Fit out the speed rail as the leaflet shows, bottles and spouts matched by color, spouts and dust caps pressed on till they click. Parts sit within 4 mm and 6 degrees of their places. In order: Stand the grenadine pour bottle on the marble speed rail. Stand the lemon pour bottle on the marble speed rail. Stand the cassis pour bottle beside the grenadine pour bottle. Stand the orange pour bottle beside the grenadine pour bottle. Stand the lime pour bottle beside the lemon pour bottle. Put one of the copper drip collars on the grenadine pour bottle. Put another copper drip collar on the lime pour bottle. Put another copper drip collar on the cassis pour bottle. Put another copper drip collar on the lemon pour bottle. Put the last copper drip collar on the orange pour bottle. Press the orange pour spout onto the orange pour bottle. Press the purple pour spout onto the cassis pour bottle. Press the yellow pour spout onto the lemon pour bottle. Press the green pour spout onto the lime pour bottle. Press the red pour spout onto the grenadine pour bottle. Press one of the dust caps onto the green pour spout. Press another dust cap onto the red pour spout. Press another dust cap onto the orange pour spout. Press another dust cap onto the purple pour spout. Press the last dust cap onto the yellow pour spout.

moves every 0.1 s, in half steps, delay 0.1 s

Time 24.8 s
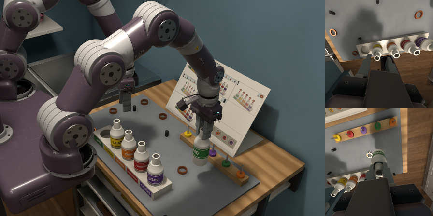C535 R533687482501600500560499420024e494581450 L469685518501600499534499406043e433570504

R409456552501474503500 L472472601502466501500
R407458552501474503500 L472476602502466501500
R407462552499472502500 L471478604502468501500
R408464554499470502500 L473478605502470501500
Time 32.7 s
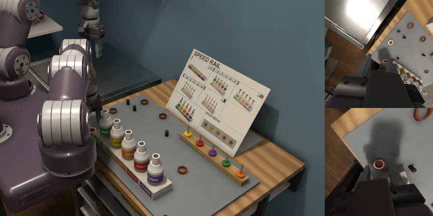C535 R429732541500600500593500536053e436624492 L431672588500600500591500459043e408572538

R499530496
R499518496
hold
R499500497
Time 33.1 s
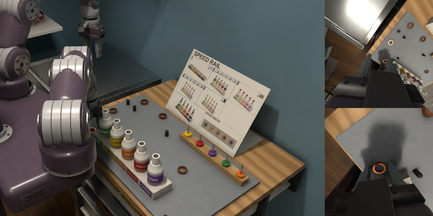C535 R429738541500600500593500536053e436630492 L431672588500600500591500459043e408572538

hold
R499498497502500501460
R501498498500500500460
R501498496500500500464
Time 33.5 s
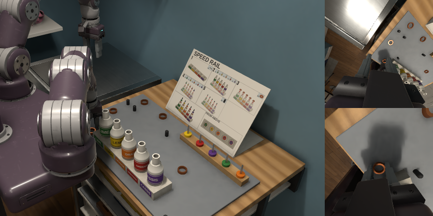C535 R429738541500600500593500536035e436630492 L431672588500600500591500459043e408572538

hold
R499496497
R499482497
R499464497
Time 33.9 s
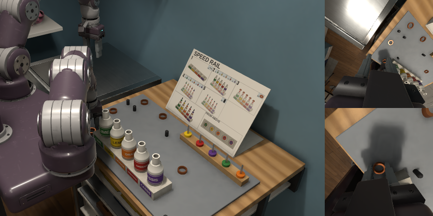C535 R429738541500600500593500536035e436630492 L431672588500600500591500459043e408573538

R501436496
R502414494 L501498496500500500510
R502400494498502499500 L511508498502502501500
R506396489496504501500 L525524501503504499500
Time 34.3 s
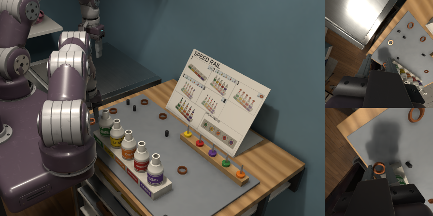C535 R430723541500600501593499536035e436618491 L432672588500600500591500459043e408573538

R516398480494508500500 L545546505505508498500
R527402472492512497500 L562562510508512496500
R540412459491516497500 L572572513508514494500
R551422448490520499500 L576574512511516493500
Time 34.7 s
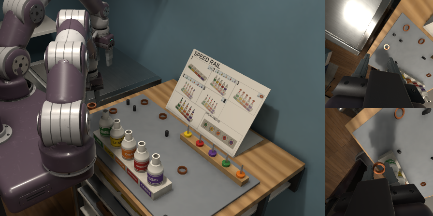C535 R434701537501600498596500529035e438600486 L442684590502600504588500453053e414580542

R560440439492524499500 L576574512513514492500
R567454431492526497500 L576576512513514492500
R571468426490530499500 L576576512512512491500
R574480424490532499500 L576574512512512490500
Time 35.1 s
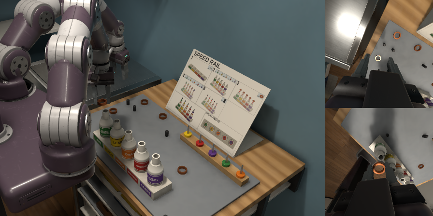C535 R447690524501600493599500511035e445585478 L459701594507599511583501444053e425594546

R576492423490532499500 L578574513512512490500
R576498423490534499500 L576574512512512491500
R574506424489536500500 L570570512511510493500
R571510428491534501500 L562560510509508493500
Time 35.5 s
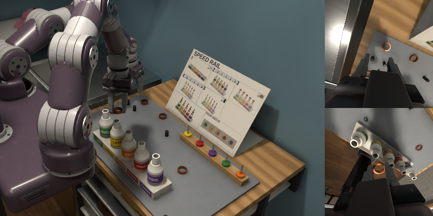C535 R464688508498599486599500486035e455579472 L476718597513598517577500437053e434612548

R571516428494534500500 L547542506506506494500
R567518431494536500500 L528524504
R562520435494532500500 L513510500
R554520445496528501500
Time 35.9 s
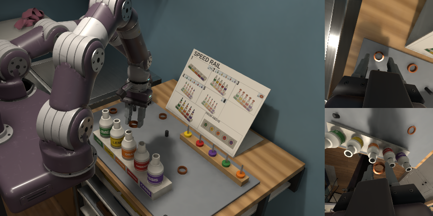C535 R479692494492598482592500461035e466578467 L485726599516597519575501434053e438627547

R538514460497520501500
R523510472498512499500 L501496498
R512504485499506497500
hold
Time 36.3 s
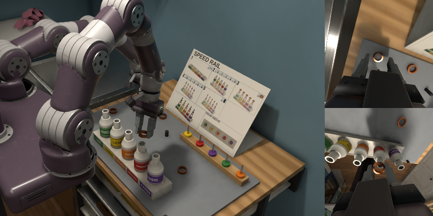C535 R486695487489598482586500450035e474580464 L485727599517597520575500434053e438628547

hold
hold
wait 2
L498498499
hold
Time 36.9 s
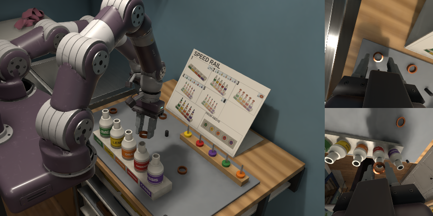C535 R486695487490598482586499449035e474580464 L485727599517597520575500434053e438628547

hold
L499496497
hold
R498504495 L501502498
R495512490 L503512499
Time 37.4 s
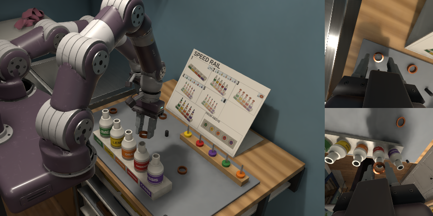C535 R486695487490598482586499449035e474580464 L485727599517597520575500434053e438628547

R493518485e510504512 L502524501e504518501
R493518485 L502534501
R494516487 L501534498
R493510489 L501522498501502498500
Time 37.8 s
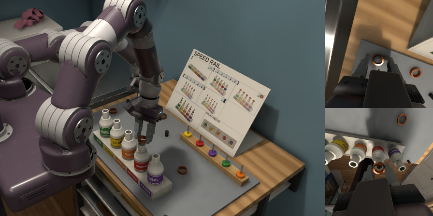C535 R485699484490598482586499449035e475581466 L486733599516597519575500434053e439633548

R494504492 L499510497501502498460
R496504492 L497502497501500498460
R498504495502500501500 L499498497500500500460
R499506497504500499500 L501498498500500500490
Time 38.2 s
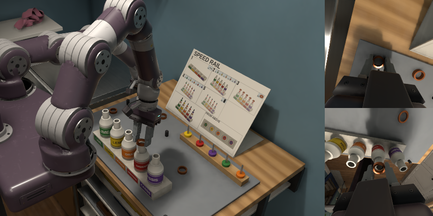C535 R484701483490598482586500449035e475582466 L485735600517597519575500434034e439637548

R501504498505500498500 L501498498500500500490
L499498497500500500490
hold
hold
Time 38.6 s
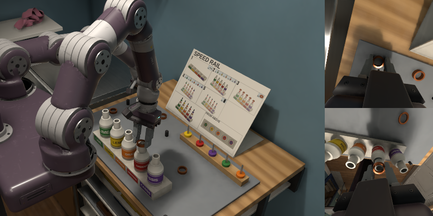C535 R484702483491598484586500449035e475582466 L486736600517597519575500434034e439638548

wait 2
R499508497511500493500
R499518497519500488500
R500522500522500487500
R500522500519500490500
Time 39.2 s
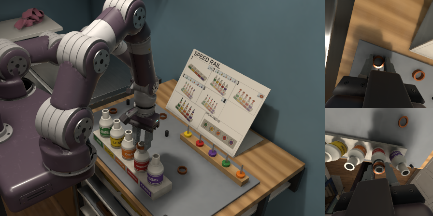C535 R484705483496600493586500449035e475581465 L486736600517597519575500434034e439637548

R499516497
R499510497503500497518
hold
hold
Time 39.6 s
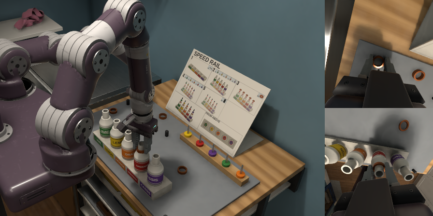C535 R484708483500600500586500449049e475583465 L486736599517597519575500434034e439637548

R499500497
R499496497 L499494497
R501484498 L499482497
R501466498 L496464492
R499446496500502500500 L486444467499502502500
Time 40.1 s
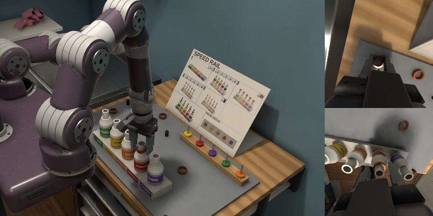C535 R485707483500600500586500449053e474582465 L486734600517597519575500434034e439636548

R505436498500504500500 L476430443497504503500
R526454499499512502500 L468430425494504504500
R550482503499520502500 L463438414494506506500
R573514509500528500500 L462444410493508508500
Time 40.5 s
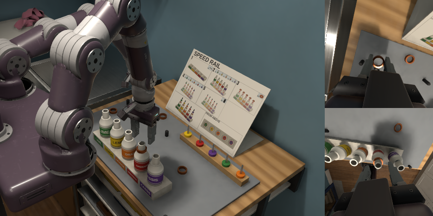C535 R487696483500600500584500445053e472574459 L481721589517597518573500432034e439614546

R585540511500532500500 L463448408490508509500
R586556510500534500500 L461452407490508509500
R581564510501534498500 L457454406490510509500
R574572507501532496500 L456454403491510507500
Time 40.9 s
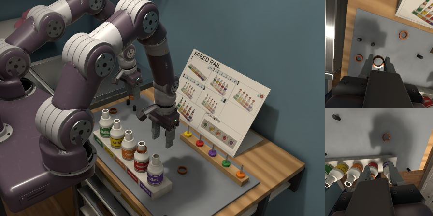C535 R504703486499600500569501428053e484583461 L473710570512598512569500428034e438595538

R566578507501528496500 L456454403493510508500
R553580506501522498500 L456456403493512508500
R538574505501516498500 L459458407493514508500
R521556501501510496500 L461464412494514506500
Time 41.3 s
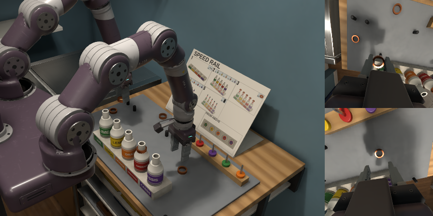C535 R518720488499600500552500415053e496601464 L463701549508599507563500422034e435580527

R508536501501506496500 L464468421494514504500
R502516501 L472476441496512505500
R498504499 L483484464
L492492482497502501500
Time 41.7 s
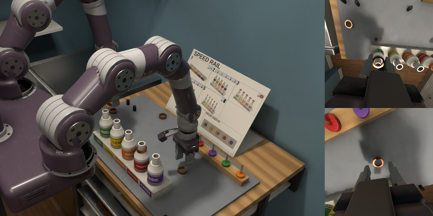C535 R522729489500600500548500412053e498609465 L456694533505600504555500416034e432572518

hold
hold
hold
hold
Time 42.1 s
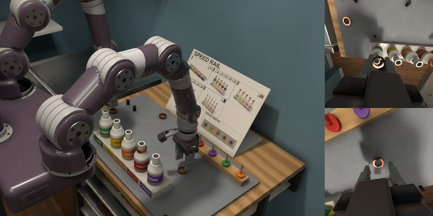C535 R522729489500600500548500412053e498609465 L455693531505600503554500416034e432571517

hold
hold
R496498499
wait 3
R498510499 L491508495
R496522499500498500500 L486518493
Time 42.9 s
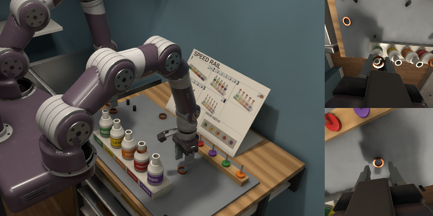C535 R521729489500600500548500412053e498609465 L455693531505600503554500416034e432571517

R496530501 L484520492
R496534501 L484516490
R498528499 L488512492
R498518499500500500460 L491508495
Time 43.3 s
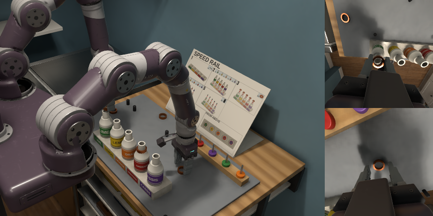C535 R521735489500600500548500413053e499615466 L452697530505600503554500416034e433573518

R498508499500500500460 L493504495
R498500499501500498462 L495504496
L497506497503502499500
L498506499504502495500
